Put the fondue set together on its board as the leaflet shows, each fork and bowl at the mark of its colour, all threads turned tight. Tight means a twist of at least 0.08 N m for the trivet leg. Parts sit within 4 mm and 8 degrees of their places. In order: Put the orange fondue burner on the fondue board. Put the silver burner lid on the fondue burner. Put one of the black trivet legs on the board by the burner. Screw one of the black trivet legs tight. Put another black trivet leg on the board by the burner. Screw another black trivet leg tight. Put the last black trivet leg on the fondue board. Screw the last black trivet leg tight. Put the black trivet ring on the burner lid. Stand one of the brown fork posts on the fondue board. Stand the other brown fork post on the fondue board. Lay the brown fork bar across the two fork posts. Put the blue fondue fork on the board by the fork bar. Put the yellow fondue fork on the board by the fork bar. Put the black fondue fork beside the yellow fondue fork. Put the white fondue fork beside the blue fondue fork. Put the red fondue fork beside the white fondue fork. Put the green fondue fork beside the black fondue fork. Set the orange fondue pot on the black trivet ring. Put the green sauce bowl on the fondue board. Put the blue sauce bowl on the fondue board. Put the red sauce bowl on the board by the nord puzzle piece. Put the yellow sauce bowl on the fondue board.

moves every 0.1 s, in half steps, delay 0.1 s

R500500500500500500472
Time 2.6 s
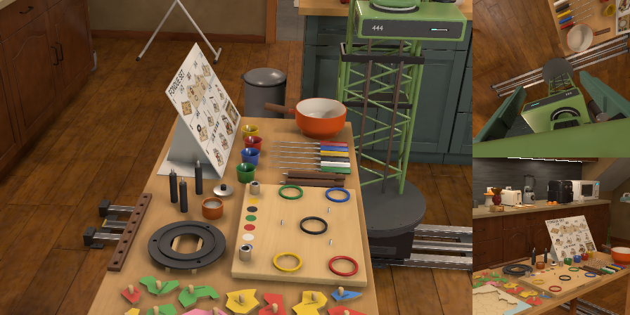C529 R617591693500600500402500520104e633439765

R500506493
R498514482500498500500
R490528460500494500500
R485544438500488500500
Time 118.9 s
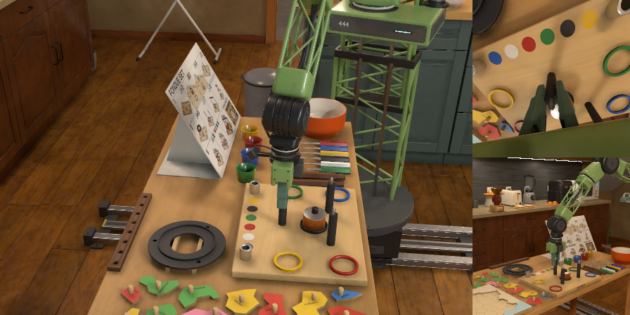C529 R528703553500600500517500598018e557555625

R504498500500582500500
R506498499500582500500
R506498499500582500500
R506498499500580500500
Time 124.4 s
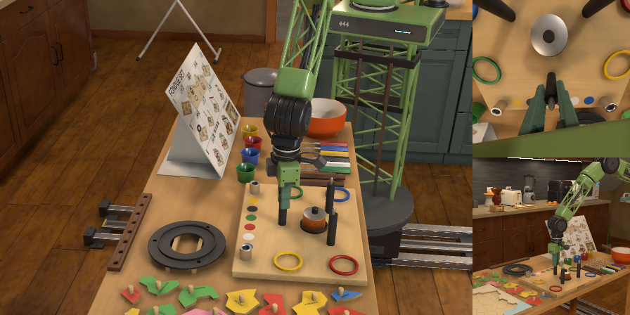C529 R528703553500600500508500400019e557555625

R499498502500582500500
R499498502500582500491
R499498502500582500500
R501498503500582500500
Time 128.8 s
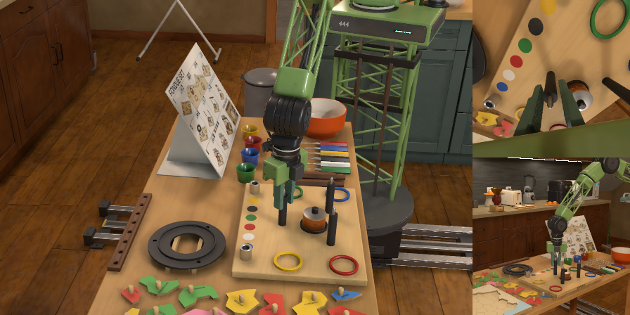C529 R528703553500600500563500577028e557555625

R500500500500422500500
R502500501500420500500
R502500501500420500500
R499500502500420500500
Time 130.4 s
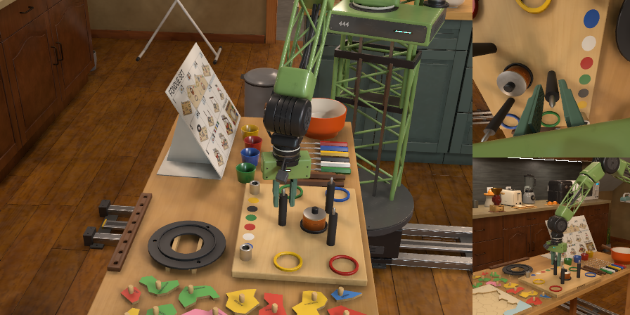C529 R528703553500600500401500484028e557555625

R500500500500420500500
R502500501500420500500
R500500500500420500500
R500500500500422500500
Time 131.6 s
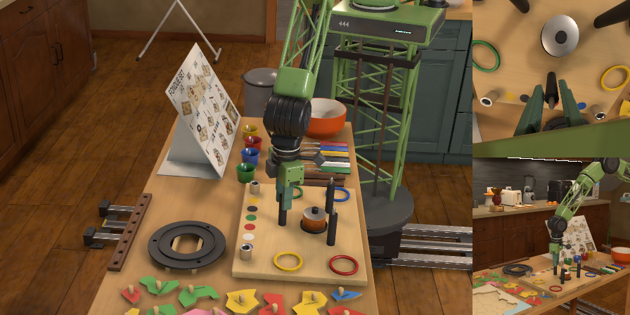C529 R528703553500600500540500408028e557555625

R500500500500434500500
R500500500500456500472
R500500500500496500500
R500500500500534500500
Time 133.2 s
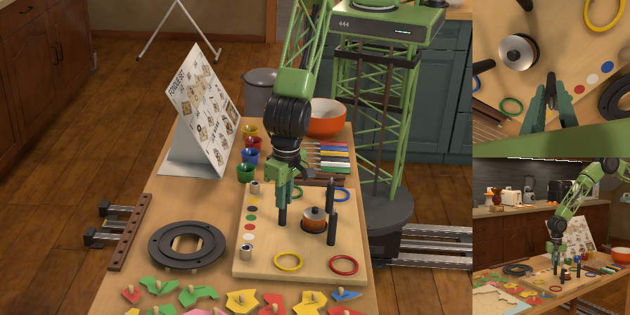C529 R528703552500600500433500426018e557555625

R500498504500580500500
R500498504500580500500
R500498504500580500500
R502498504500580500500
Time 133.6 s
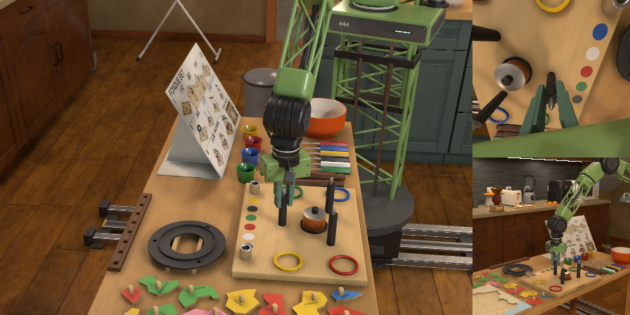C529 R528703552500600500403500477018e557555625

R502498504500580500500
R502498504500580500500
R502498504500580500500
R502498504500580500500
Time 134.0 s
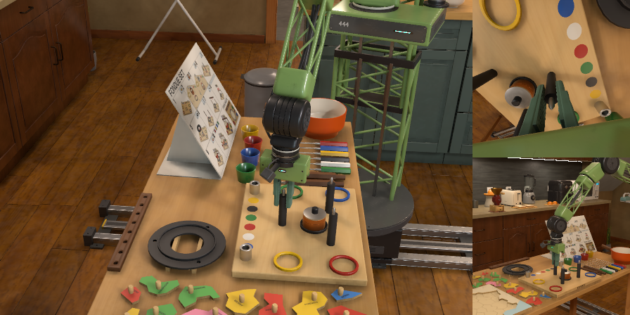C529 R528703552500600500407500537018e557555625

R502498504500580500500
R502498504500580500500
R502498504500582500500
R503498502500582500500
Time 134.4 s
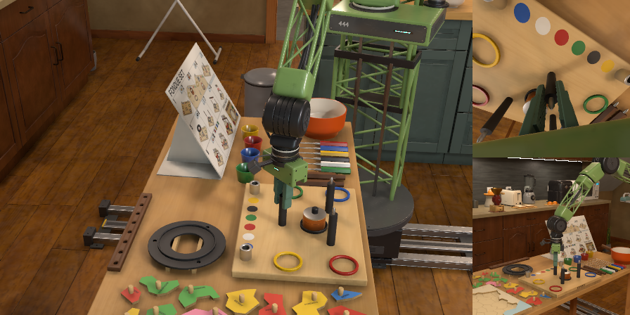C529 R528703552500600500445500583019e557555625

R502498501501582498500
R500498500500582500500
R500498500500582500500
R502498501500582500500
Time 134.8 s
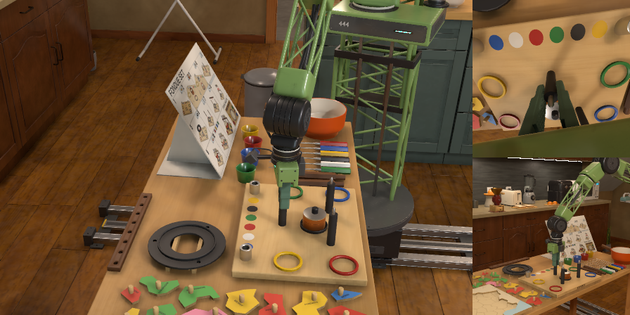C529 R528703552500600500502500600019e557555625

R499498502500582500500
R499498502500584500500
R498500503500578500500
R501500503500568500500
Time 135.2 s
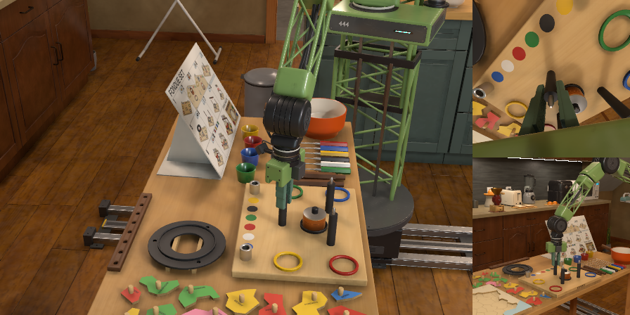C529 R528703552500600500559500581019e557555625

R501500503500548500500
R501500503500522500500
hold
hold
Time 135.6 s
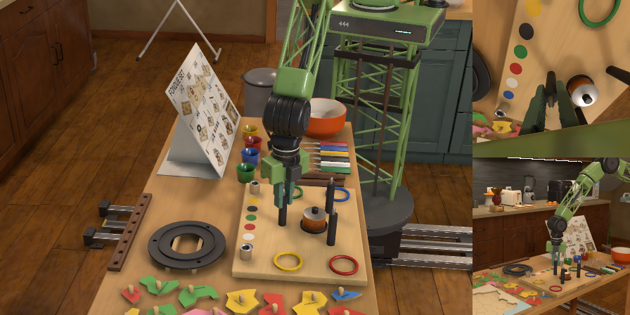C529 R528703552500600499583500556019e557555625

R500500500500500500500
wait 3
R500500500500500500511
hold
hold
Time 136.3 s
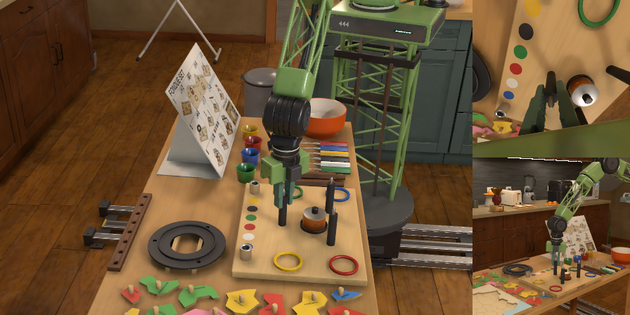C529 R528703552500600499583500556024e557555625

hold
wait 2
R502486501500502500500
R502470501
R502450501
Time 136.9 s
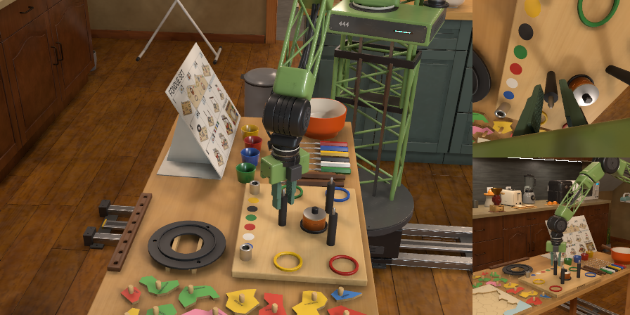C529 R528703553500600500583500555030e557554626

R500440500
R494446501
R483460504502496501540
R461480506503486499540
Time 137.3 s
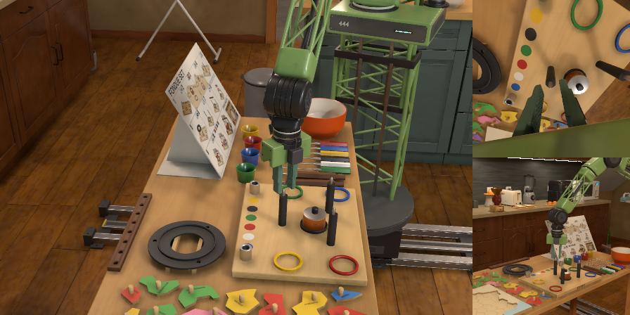C529 R528691553500600499583500555030e558546629

R435494505501476498539
R404512502498460499500
R383528496500444500500
R377542487500434500500
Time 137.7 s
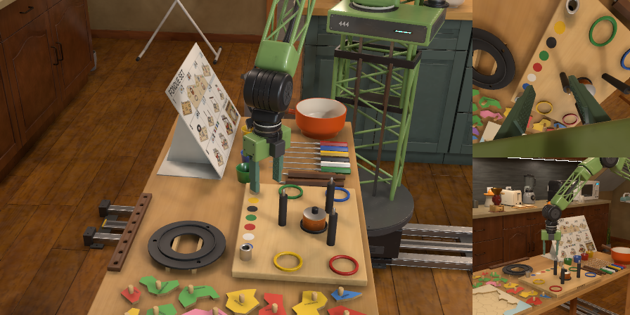C529 R514689554500600500571500570069e550548631

R378550483499432502500
R382554483499438502500
R390556486499446502500
R409554489499460502500
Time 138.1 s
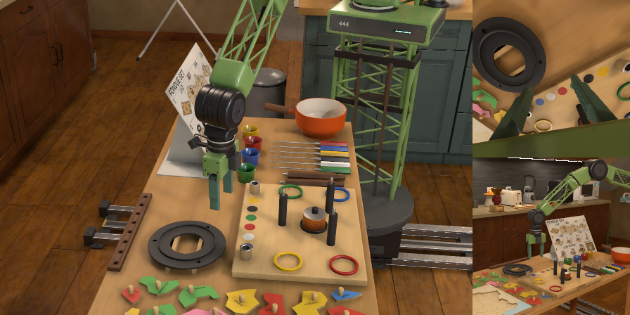C529 R488699551500600500530500595070e534568632

R429546495499476502500
R462536497500488500500
R487528499
R498514499
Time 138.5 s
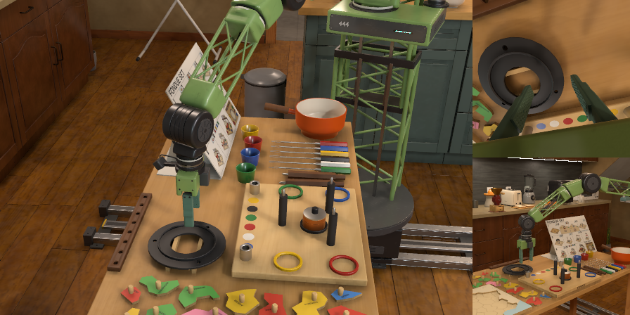C529 R472709549500600500509500600070e525587633

hold
hold
hold
hold
hold
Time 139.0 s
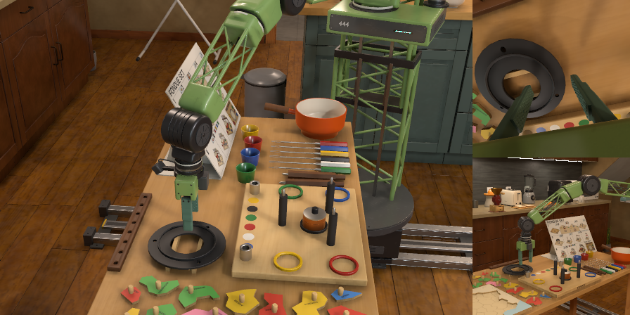C529 R472711549500600500509500600070e525589633

R500510500
R500520500
R500528500
R500528500
R500526500
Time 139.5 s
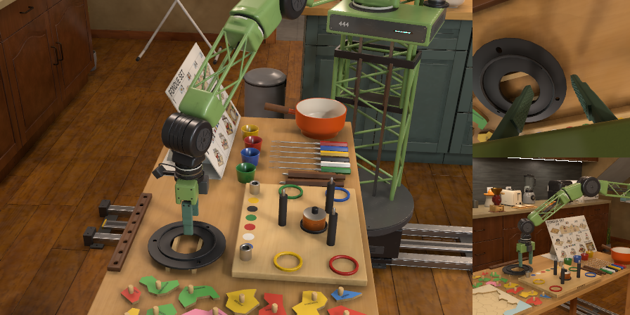C529 R472715549500600500509500600070e525592632

R500520500
R500510500
hold
R500500500499500502460
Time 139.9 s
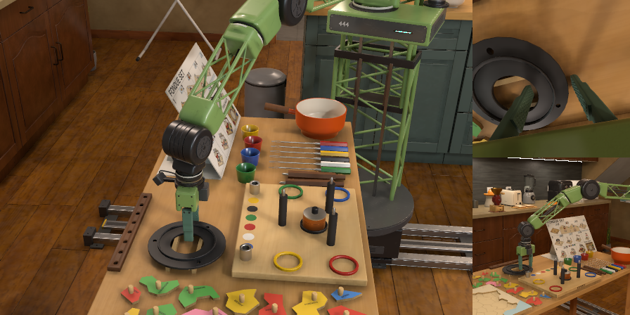C529 R472719549500600500509500600070e525595632

R500500500499500502460
R500498500500500500460
R500500500500500500460
R500500500500500500490
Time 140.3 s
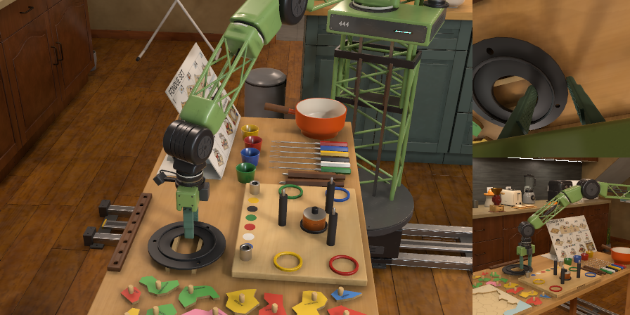C529 R472719549499600500509500600055e525595632

R500500500500500500490
R500500500500500500490
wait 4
R500492500
R500482500
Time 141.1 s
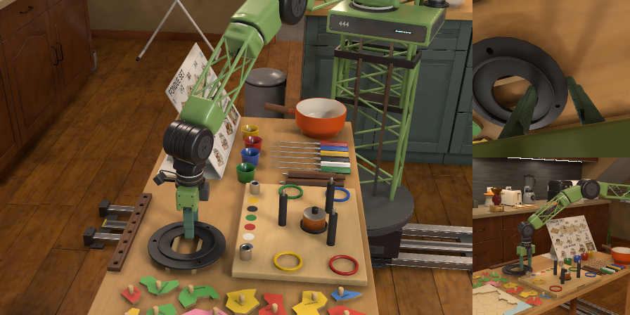C529 R472719549499600500509500600054e525594632

R502462497498498499500
R506444494498494499500
R515428488497484501500
R523424484497472501500
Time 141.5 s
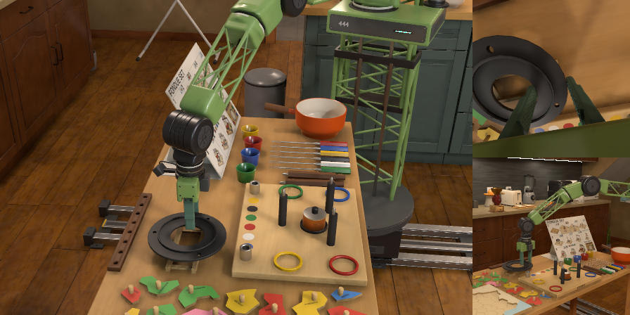C529 R473710549500600501505499600054e526589632

R529430485498466499500
R530444486500466500500
R529454488499466502500
R529456488497466501500
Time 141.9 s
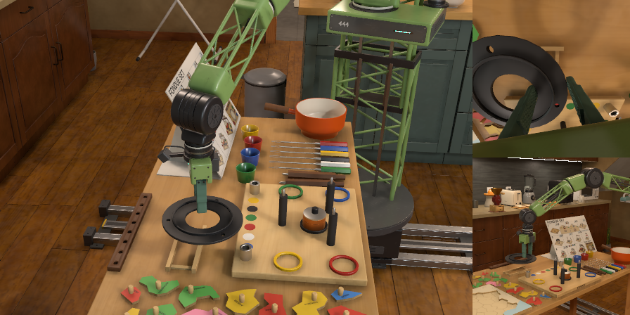C529 R479697546500600501480499598054e530578632

R529462492498464499500
R529466492498464499500
R529470495498466499500
R529470495498466499500
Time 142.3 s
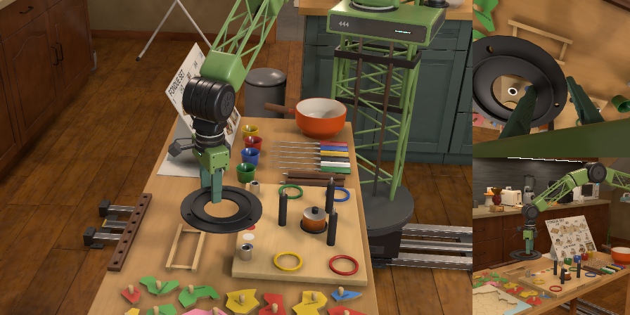C529 R486689544500600500453500588054e535570631

R531472496498466499500
R533476497498466499500
R533478497498466499500
R532480499498464499500
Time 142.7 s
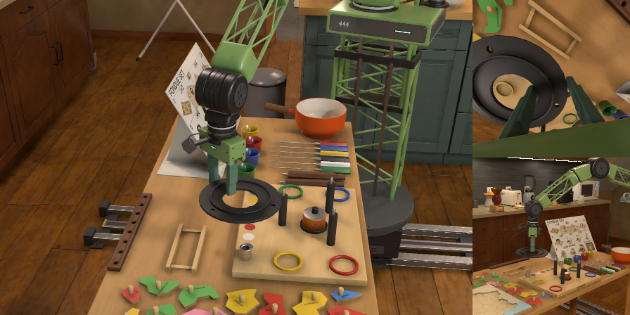C529 R492684543500600500432500573054e539563631

R533482500498464499500
R533486500499466497500
R533484500499466497500
R534488503500466500500
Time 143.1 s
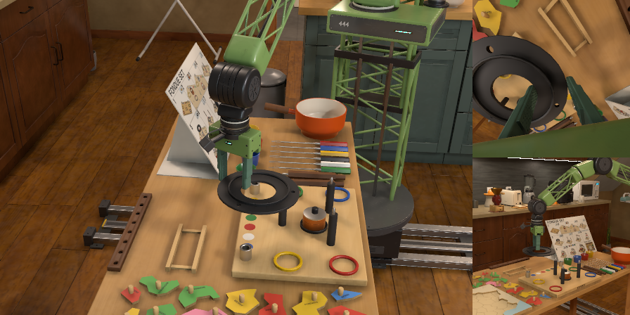C529 R500681543500600500414500551054e543557631

R537490502500466500500
R537492502499466497500
R535492501499464497500
R536494504498464499500
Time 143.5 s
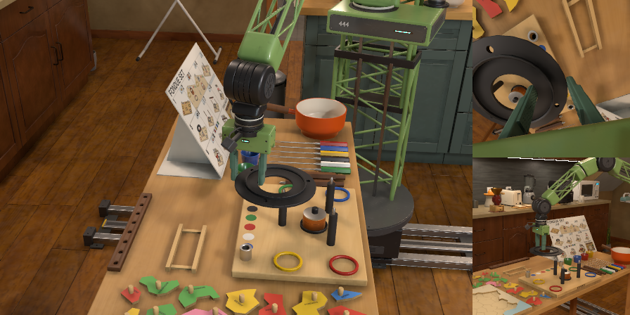C529 R507680544500600500404500526054e548552630

R538498503498466499500
R538500503499466497500
R541500503500466496500
R543500504499466497500
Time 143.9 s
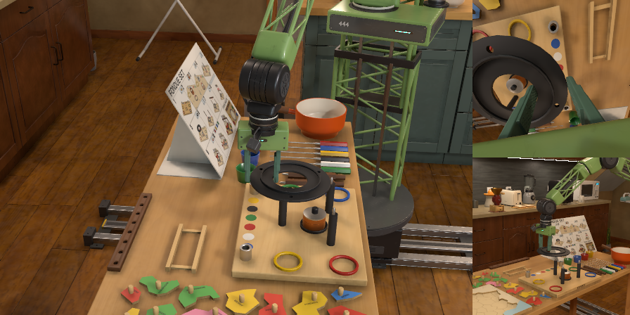C529 R515680544500600500400500499054e552548630

R544504502500464500500
R544506502501466498500
R543510499500468496500
R543512499499472497500
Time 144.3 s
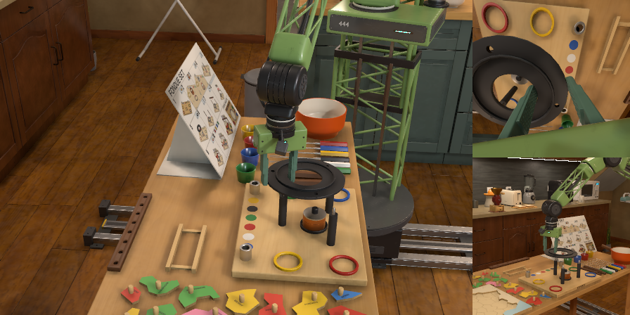C529 R525681545500600500404500473054e558546629

R540514497501478498500
R534514496501484498500
R519514496501490498500
R507512500
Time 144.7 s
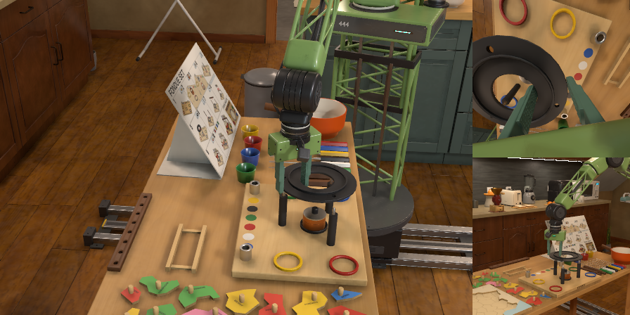C529 R533685544500600500409500458054e562546627

R500506500
R500500500
hold
hold
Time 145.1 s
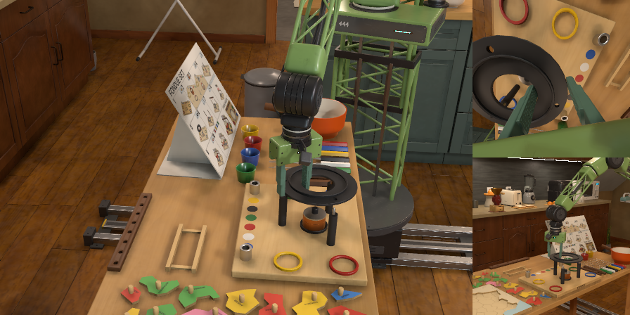C529 R533686544500600500410500457054e563548626

hold
R499506502502498497500
R499516502505496496500
R499524502
R500522500
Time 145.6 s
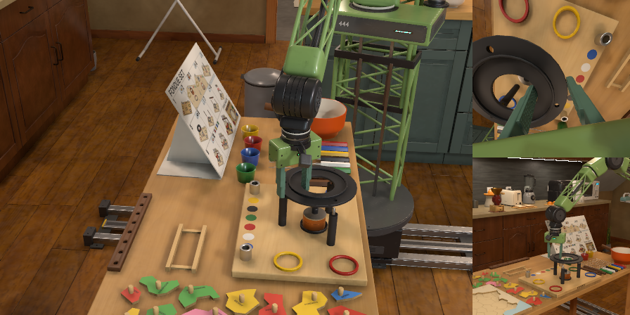C529 R533688544501600501410501456054e562550625

R502520501
R502520501
R502516501
R500510500
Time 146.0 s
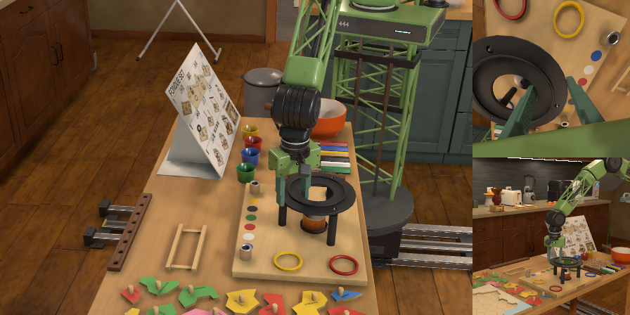C529 R533694544501600502410502456054e562554624

R500506500
hold
hold
R502500501500500500510
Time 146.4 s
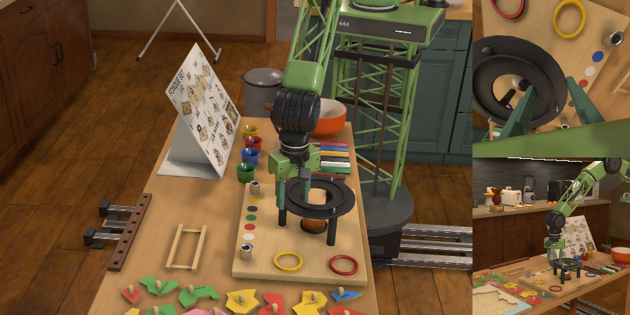C529 R533696544501600502410501456054e561555623

hold
hold
hold
R500494500
